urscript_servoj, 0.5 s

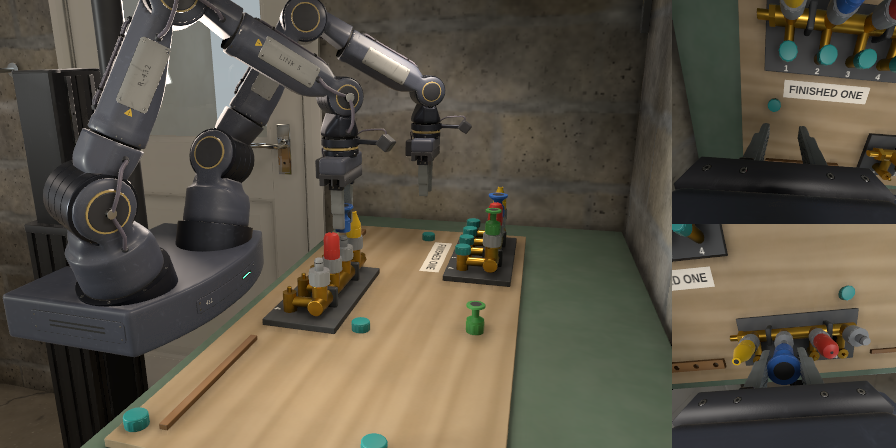R joints -63 44 -25 94 3 59 40, 373 86 156, 0 0 -100, 1 -100 0, 37. L joints 1 28 -31 86 -4 60 -26, 461 430 144, 0 0 -100, 1 -100 0, 40. Torso joints 511. Base. Camera 715 -909 447, -32 91 -27, 94 33 -3
servoj([-1.0995, 0.7718, -0.4396, 1.6377, 0.0454, 1.0215, 0.6980]) # right
rq_move(170) # right
servoj([0.0197, 0.4822, -0.5477, 1.4985, -0.0726, 1.0533, -0.4528]) # left
rq_move(162) # left
set_torso([0.511])
set_base([0.000, 0.000, 0.0000])

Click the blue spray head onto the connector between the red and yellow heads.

servoj([-1.0925, 0.7813, -0.4371, 1.6490, 0.0468, 1.0001, 0.6939]) # right
rq_move(192) # right
set_base([0.000, 0.000, 0.0001])
